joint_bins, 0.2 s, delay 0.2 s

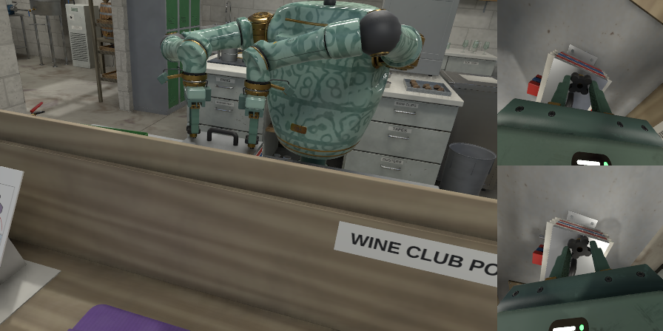R joints 80 38 -75 104 120 -120 -37, 464 -168 165, 1 0 -100, -63 -78 0, 36. L joints 108 10 -110 102 122 -84 54, 403 -3 165, 1 0 -100, 85 53 1, 36. Torso joints 366. Base. Camera 1197 553 527, -74 -52 -42, -60 80 7

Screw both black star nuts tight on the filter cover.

138 130 114 129 128 141 207 61 116 130 141 128 126 112 50 61 128 128 128 128
